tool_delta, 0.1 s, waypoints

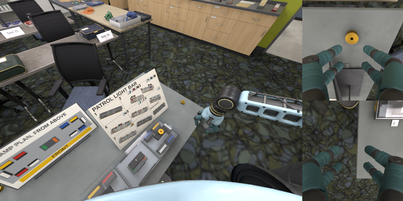R 273 530 248, 0 100 -1, -75 0 66, 43, tips 19 -30 131, 19 30 131, -19 30 131, -19 -29 131. L -708 621 2, 15 98 16, -74 1 67, 37, tips 19 27 131, 19 -27 131, -19 -26 131, -19 27 131. Base. Camera 1531, 0 79 61, 100 0 0

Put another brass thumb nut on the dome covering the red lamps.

R500499500500500500501t500500500i500499500m500501500r500501500 L505501510499501500499i500500500m500500500r500500500 B500500499
